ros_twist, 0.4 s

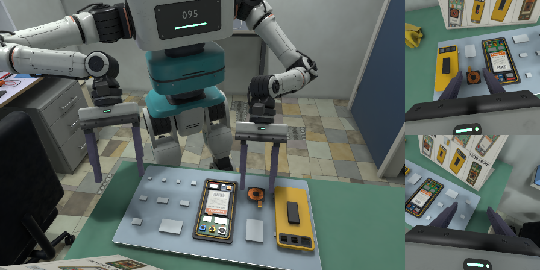R 455 -300 136, 56 -11 -82, -18 -98 0, 90. L 557 22 54, 53 -31 -79, -51 -86 0, 62. Base. Camera 931 -235 585, -74 24 -62, 34 94 -6

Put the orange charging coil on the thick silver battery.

right_twist: {linear: {x: -0.002, y: -0.004, z: -0.002}, angular: {x: 0.00, y: -0.01, z: 0.01}}
right_gripper: {position: 0.090}
left_twist: {linear: {x: 0.000, y: 0.000, z: -0.001}, angular: {x: 0.00, y: 0.00, z: 0.00}}
left_gripper: {position: 0.062}
cmd_vel: {linear: {x: 0.000, y: 0.000}, angular: {z: 0.000}}
